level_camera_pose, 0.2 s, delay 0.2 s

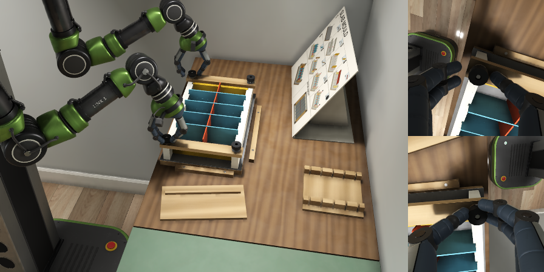R -110 875 1032, -7 100 2, -98 -7 16, 15, tips 0 -17 143, 12 11 144, -12 19 146. L -46 872 1383, -7 100 0, 100 7 2, 40, tips 0 29 146, 12 -28 146, -12 -28 147. Base. Camera 1833, 0 64 76, 100 0 0
R473719508493600502402493516015t500500500i500500500m500500500 L488718596493600500600507502040t500500500i500500500m500500500 B500500500

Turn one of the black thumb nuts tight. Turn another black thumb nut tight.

R473718508493600502402493518002t500499500i500501500m500501500 Li500500501
